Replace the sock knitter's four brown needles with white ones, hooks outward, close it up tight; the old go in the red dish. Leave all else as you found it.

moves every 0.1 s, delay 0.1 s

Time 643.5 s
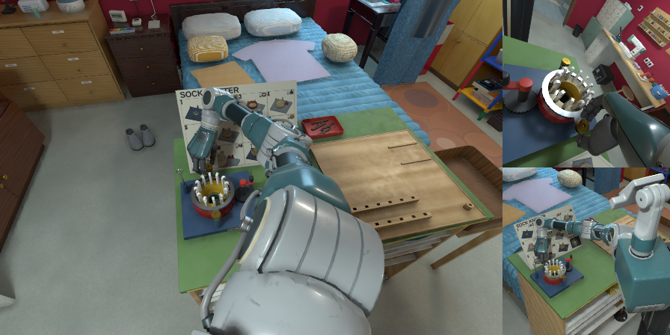C551 R465662385499600500451500413030t515524624i524569625m506570625r490542564l478540558e518597342 E430550

R501499498r500499501l501500501
Rt500504500i500497500m500497500r500499502l501499502
Rt500505500i500496500m500496500
Rr500499501
Rt500504500i500496500m500496500
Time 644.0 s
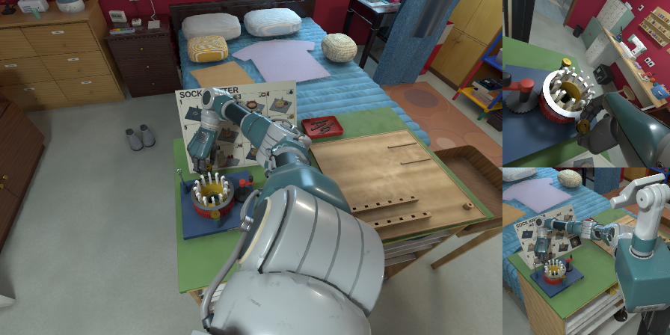C551 R465662385500600500451500413022t515528624i524565625m506566625r490540566l479539560e517597342 E430550

Rt500499500i500496500m500496500
Rt500499500i500496500m500501500
R501499498500506500500t500503499i499500500m500499500
R501500498500526500500t501510498i499497499m500497499r500500498l500501498
R501500498500545500500t501514496i499495498m500494498r500500497l501500497
R502499498500555500500t501510498i499495499m500496499
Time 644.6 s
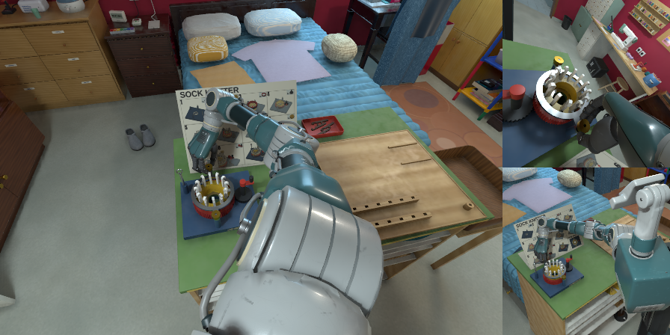C551 R465662385501600500427501432019t513530624i524564625m506564625r490540565l479539558e527599340 E430550

R501499498500556501500t503510497i499494498m500496498r500500497l501500497e550514475
R500499498500556501500t504511497i499493498m500495498r500500497
R500499498500555501500t505514496i499492497m499494497l500500497e535516471
R500498498500553501500t505516496m499493498r500500497l500500498e523523468
R500498498500552501500l500500498e511528467
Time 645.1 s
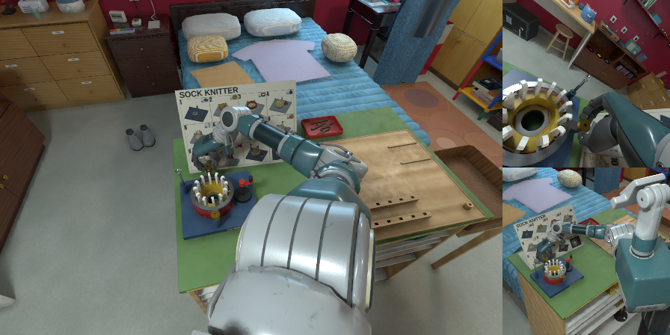C551 R464662385501600500402501519018t513531624i524564625m506563624r490540561l479539554e547607326 E430550

R500499498500553501500t505515496i498491498r500501497l500501498
R499499498500553500500m500494497l500501498
R499498498500538500500
R499498499501518500500i498490497r500501498l500501499
hold
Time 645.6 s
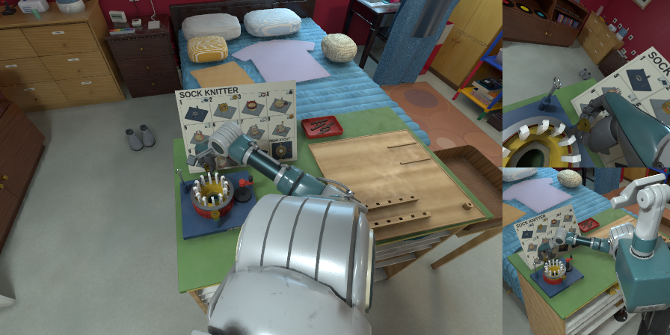C551 R464662385500600499436500577018t514531624i524565626m506563625r490541558l478540552e545618315 E430550

Rt504513496i499491497m500495498r500501499l500501499
R499498499500500500500t503509498i499493498m500497499r500501499l500501499
Rr500502499
Rt503510497
hold
hold
